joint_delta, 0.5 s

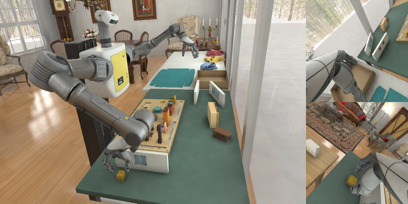R joints 90 101 -124 97 -73 90 1, 321 -571 46, 0 0 -100, -100 -3 0, 43, tips 14 21 134, 26 80 136, 7 80 136, -11 44 71. L joints -5 81 34 115 99 -83 -8, 473 540 236, 0 0 -100, -87 50 0, 104, tips 9 10 133, 25 -112 135, 7 -113 135, -11 -113 131. Torso joints 638. Base. Camera 645 -1125 596, -26 87 -41, 96 25 -8

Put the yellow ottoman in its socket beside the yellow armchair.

R475482495492503470505499t500499500r500500500 Lt500500500 B500500500
